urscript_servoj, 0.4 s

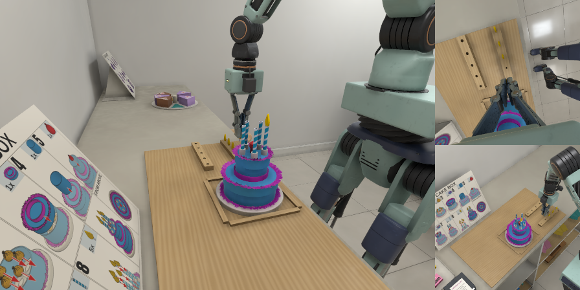R joints -9 38 -37 120 42 34 33, 416 -153 113, 1 0 -100, -100 1 -1, 3. Torso joints 427. Base. Camera 708 508 383, -29 -87 -40, -95 31 2
servoj([-0.1577, 0.6688, -0.6406, 2.0993, 0.7282, 0.5982, 0.5793])
rq_move(249)
set_torso([0.427])
set_base([0.000, 0.000, 0.0000])

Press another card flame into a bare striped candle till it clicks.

servoj([-0.4741, 0.4972, -0.8080, 2.1139, 0.5412, 0.7464, 0.8888])
rq_move(255)
set_base([0.000, 0.000, -0.0001])
